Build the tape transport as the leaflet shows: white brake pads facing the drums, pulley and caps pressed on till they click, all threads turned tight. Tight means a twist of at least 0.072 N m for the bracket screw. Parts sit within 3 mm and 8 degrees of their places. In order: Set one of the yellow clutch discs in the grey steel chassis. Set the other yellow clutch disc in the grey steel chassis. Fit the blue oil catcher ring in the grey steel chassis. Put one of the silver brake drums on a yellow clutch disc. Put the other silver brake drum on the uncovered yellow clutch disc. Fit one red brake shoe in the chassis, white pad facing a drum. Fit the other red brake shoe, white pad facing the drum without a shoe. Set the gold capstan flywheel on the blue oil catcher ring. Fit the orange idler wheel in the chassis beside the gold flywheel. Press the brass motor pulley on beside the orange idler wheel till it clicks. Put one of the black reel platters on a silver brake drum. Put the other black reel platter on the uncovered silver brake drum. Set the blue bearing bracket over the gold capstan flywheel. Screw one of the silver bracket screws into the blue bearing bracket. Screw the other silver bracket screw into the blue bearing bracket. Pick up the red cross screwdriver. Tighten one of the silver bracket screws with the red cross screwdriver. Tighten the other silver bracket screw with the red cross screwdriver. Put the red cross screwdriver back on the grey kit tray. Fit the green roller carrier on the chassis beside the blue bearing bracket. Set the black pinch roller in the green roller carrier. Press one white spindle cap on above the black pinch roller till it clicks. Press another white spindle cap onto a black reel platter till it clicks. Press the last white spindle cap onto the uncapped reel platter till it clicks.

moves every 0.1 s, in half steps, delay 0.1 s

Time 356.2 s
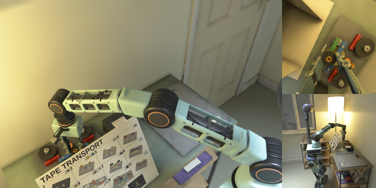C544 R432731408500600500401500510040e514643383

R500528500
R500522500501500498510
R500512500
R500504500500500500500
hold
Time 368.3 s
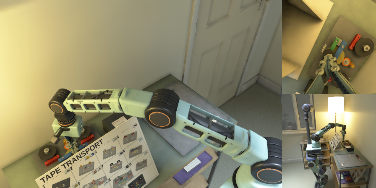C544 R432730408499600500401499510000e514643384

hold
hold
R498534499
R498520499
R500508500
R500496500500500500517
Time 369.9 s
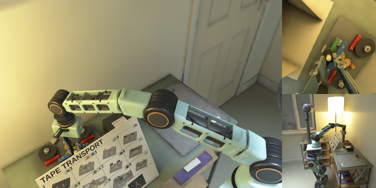C544 R431731407500600500401500510023e514643384

hold
R500500500
hold
hold
R500496500500500500494
R500494500
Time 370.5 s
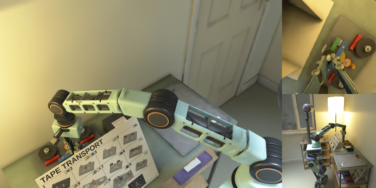C544 R432731408500600500401500510015e514643384

hold
hold
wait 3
R500502500
R500504500500500500510
R500504500500500500508
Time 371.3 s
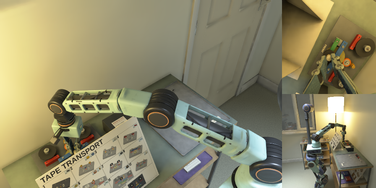C544 R431731408500600500401500510017e514643384

hold
R500500500
hold
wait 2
R503482503
R510468511500498500503
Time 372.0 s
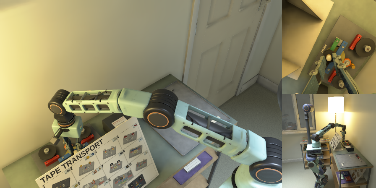C544 R432730408500600500401500510023e514642384

R534472536500492500500
R559490562500484500500
R572500579500482500500
R574506578500482500500
R574508578501482498500
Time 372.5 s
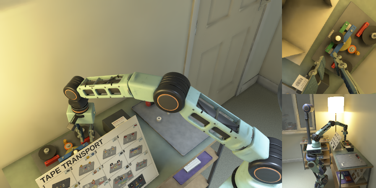C544 R447727424499600500400499497026e524629391

R574508578501482498500
R576510579499482497500e542480548
R577510577500480500500
R580510574500480500500
R585508570501482498500
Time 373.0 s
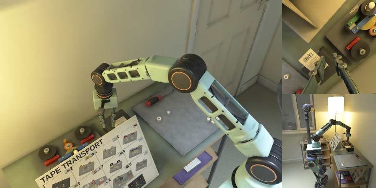C544 R467730445499600500402499479026e536623403

R587508564501482498500
R590508559500482500500
R594510554500482500500
R596514550501482498500
R594520550501482498500
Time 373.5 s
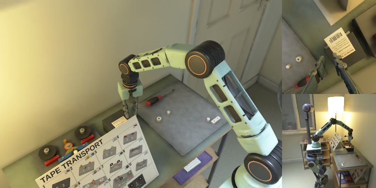C544 R492733462499600500408499462026e549617411

R596524550501482498500
R595528548501482498500
R593530547500480500500
R592534549500480500500
R592536549501482498500
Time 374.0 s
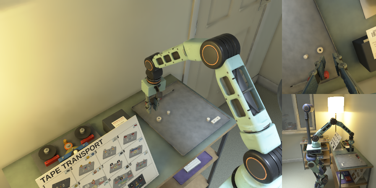C544 R518740475499600500416499446026e561617420

R582536542501484498500
R572534535501486498500
R552528526500490500500
R528520515500496500500
R513510506
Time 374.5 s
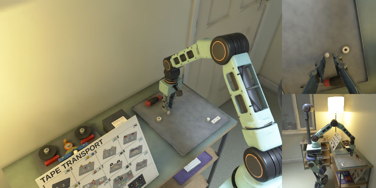C544 R534749484499600500422499437026e569620428

hold
R500500500
hold
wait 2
R500508500
R498518499
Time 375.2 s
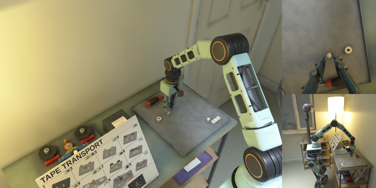C544 R535750484500600500422500437026e569621428

R498524499
R500526500
R502520501
R500514500
hold
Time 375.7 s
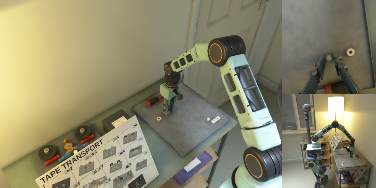C544 R535755484500600500422500437026e568624430

R500502500
R500500500500500500483
hold
hold
hold
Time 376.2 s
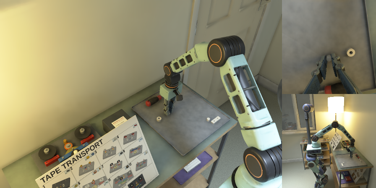C544 R535756484500600500422500437016e568624430

hold
hold
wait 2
R500488500
R497476501
R480466506
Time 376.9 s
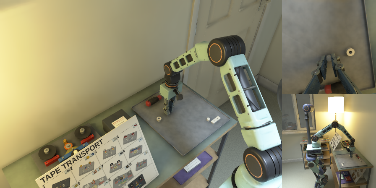C544 R535753484500600500422500437015e568623429

R458460509
R435454517
R421454519
R417458519
R416460521
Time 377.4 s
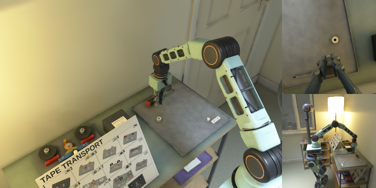C544 R517741488500600500422500437015e560625427

R416458521
R418462520
R425468519
R438478516
R457490511
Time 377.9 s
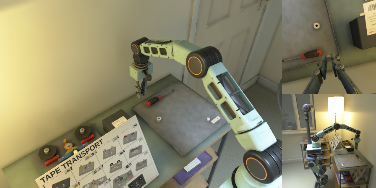C544 R496732493500600500422500437015e549637428

R475500506
R489502504
hold
hold
hold
B500501500
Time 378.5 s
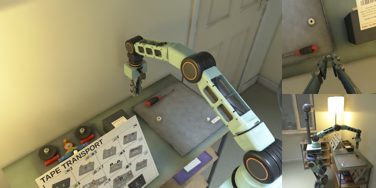C544 R493732494500600500422500437015e548640429

B500504500
B500508500
R498500499 B500512500
B500515500
B500519500
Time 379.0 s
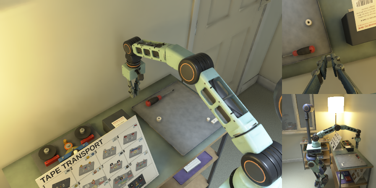C544 R489732491500600500422500437015e544640426

B500522501
B501525501
B501528500
B500531500
B500534500
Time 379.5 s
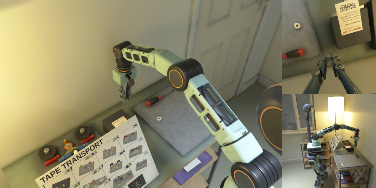C544 R478732482500600500422500437015e533640416

B500535500
B501536500
B501536501
B500537501
B500538501
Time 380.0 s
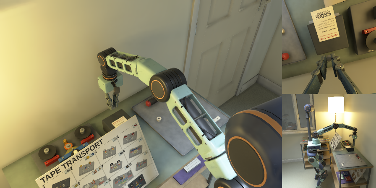C544 R462732469500600500423500437015e517640403

B500538500
B501538500
B501536500
B500534501
B500532501
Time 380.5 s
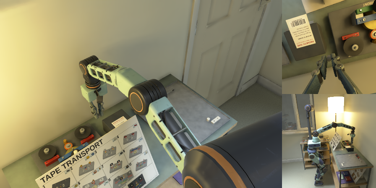C544 R446732455500600500423500437015e501640390

B500530500
B500527500
B500525500
B500522500
B501518500
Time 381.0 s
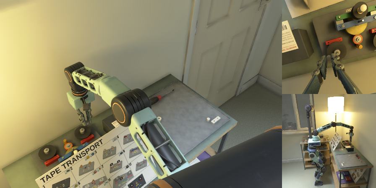C544 R435732446500600500423500437015e490640381

B501515500
B500511500
B500507500
hold
hold
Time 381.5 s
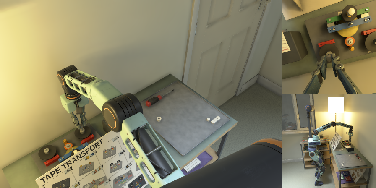C544 R431732443500600500423500437015e486640378

hold
hold
hold
R498506499
R498514499
R498516499
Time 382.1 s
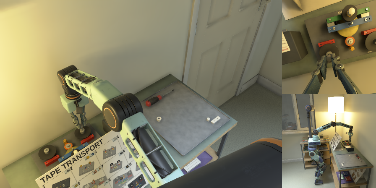C544 R431733443500600500423500437015e486640378

R500514500
R500512500
R500510500
hold
hold
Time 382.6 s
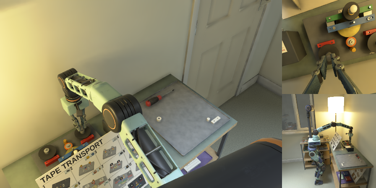C544 R431736443500600500423500437015e486642378

hold
R500504500
R500508500500500500510
R500508500500500500508
hold
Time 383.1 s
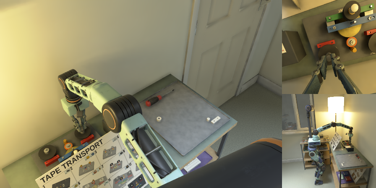C544 R431737443500600500423500437021e485642378

hold
hold
hold
R500488500
R500478500500500500477
R500482500
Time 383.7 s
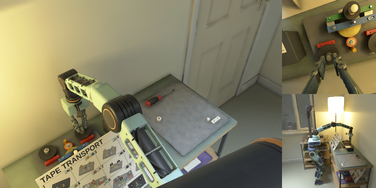C544 R431735443500600500423500437023e486641378

hold
hold
hold
hold
hold
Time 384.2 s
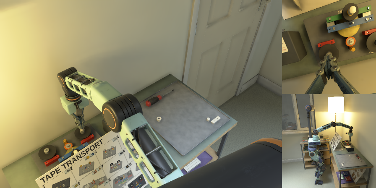C544 R431734443500600500423500437000e486641378

R500506500
R500510500
R500514500
R500516500
R501524498
R501534498
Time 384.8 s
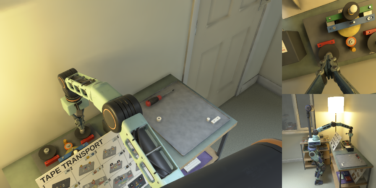C544 R431735443500600501423500437000e486641378

R498542499
R498550499
hold
hold
R498536499
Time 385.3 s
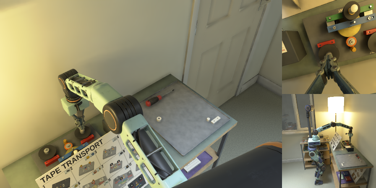C544 R431736443499600501423500437000e485642378

R498522499
R498508499
R499496497498500499517
R499494497
R500496500
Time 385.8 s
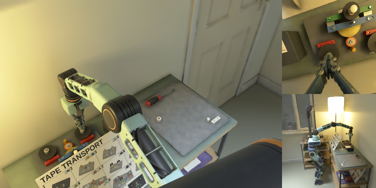C544 R431735442500600500423500437011e485641378

hold
hold
R500506500
R500512500
R500512500
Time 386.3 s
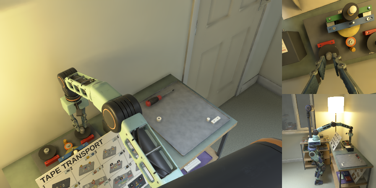C544 R431736442500600500423500437023e485642378

R500508500
hold
hold
R500500500500500500486
hold
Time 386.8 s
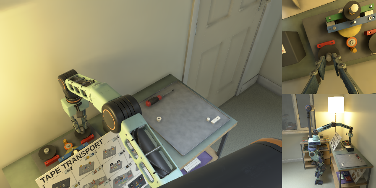C544 R431737442500600500423500437023e485642378

hold
hold
hold
R498498499500500500493
R498496499
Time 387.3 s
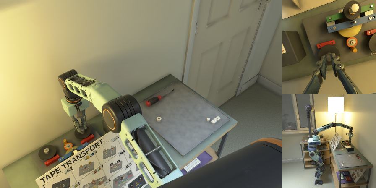C544 R431737442500600500423500437015e485642378

hold
hold
R498498499502500501510
R498500499502500501508
hold
hold
